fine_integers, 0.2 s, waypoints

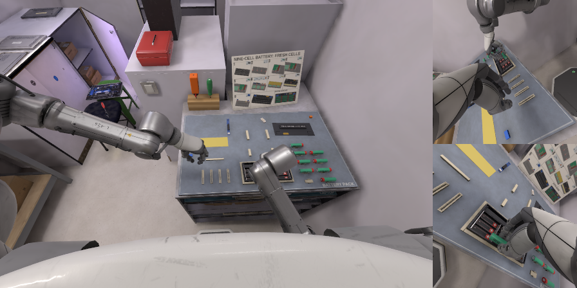R 400 -230 78, -28 -15 -95, 96 -5 -27, 12, tips 16 36 133, 25 64 135, 7 64 135, -11 46 61. L 445 68 147, 0 0 -100, 2 100 0, 12, tips 16 -36 134, 25 -65 135, 6 -65 135, -11 -44 71. Base. Camera 125 -3 751, 55 -2 -84, -4 -100 0
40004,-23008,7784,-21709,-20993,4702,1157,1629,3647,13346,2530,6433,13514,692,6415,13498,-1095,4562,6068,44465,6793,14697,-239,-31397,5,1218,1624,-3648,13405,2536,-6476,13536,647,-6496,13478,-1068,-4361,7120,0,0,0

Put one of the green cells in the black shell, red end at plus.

40396,-19191,6852,-21266,-20801,5499,0,1681,4893,13018,2430,5796,13314,646,5760,13212,-1094,4712,6027,44457,6837,14678,-238,-31395,12,1218,1613,-3713,13344,2528,-6431,13533,645,-6497,13475,-1065,-4355,7039,-2,0,0
